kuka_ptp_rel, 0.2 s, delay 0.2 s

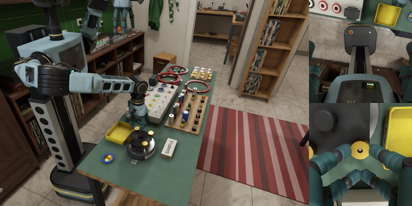R joints 107 35 -120 90 -76 71 60, 516 -177 105, 0 0 -100, -98 20 0, 18, tips 19 -17 131, 19 17 130, -19 7 127, -19 -5 127. L joints 154 -6 -128 47 -18 111 -46, 412 0 510, 0 0 -100, 0 -100 0, 112, tips 19 66 131, 19 -66 131, -19 -66 131, -19 66 131. Torso joints 675. Base. Camera 702 -811 680, -14 82 -56, 98 19 3

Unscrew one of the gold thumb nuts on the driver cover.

R: PTP_REL {A1 -0.37, A2 2.03, A3 0.86, A4 2.14, A5 -1.33, A6 0.53, A7 -24.62}
R: GRIP(2.7)
R: SET_index({index_x 0.0, index_y 1.1, index_z 0.6})
R: SET_middle({middle_x 0.0, middle_y 1.1, middle_z 0.6})
R: SET_ring({ring_x 0.0, ring_y -1.1, ring_z 0.6})
L: PTP_REL {A1 -0.01, A2 0.07, A3 -0.02, A4 0.10, A5 -0.02, A6 -0.06, A7 -0.03}
